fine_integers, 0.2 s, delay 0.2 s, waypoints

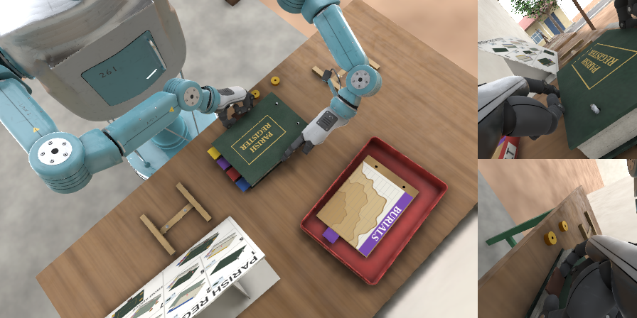R 419 168 848, 35 2 -94, -9 100 -1, 17, tips 17 25 106, 19 69 107, 6 45 62. L 590 243 840, 1 -32 -95, -17 93 -32, 0, tips 32 -78 95, 34 -109 122, 5 -40 64. Base. Camera 807 -22 1711, -33 12 -94, 59 80 -10
41866,16796,84825,-1212,27820,66,1736,1697,2456,10616,1855,6909,10701,619,4476,6249,58959,24289,84010,2656,-30662,5085,0,3235,-7823,9462,3380,-10877,12168,543,-4016,6399,0,0,0

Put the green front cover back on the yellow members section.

41775,16724,84730,-1232,27835,25,290,1752,3750,10212,2012,5512,10166,621,4482,6246,59329,24325,83821,2467,-30708,5072,0,3193,-7672,9544,3427,-10912,12124,536,-4021,6433,-6,10,0
